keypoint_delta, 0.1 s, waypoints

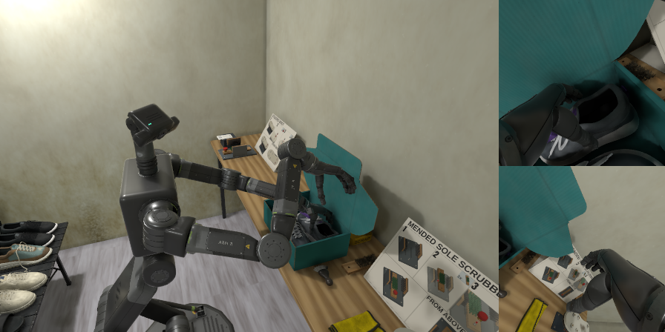R 275 550 797, 31 89 -33, 91 -18 37, 82, tips 15 -2 125, 21 95 125, 4 95 125, -12 96 121, -28 95 107. L 306 870 1016, 21 98 -6, -90 17 -40, 91, tips 15 6 125, 21 -100 125, 4 -100 125, -12 -101 121, -28 -100 105. Base. Camera 1762, -1 48 88, 100 2 0

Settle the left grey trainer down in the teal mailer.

R500500500496501499504500502t500500500i500500501m500500500r500500500l500502500 L500519501503500501495502497t500499500i500501501m500499501l500501501 B500500500
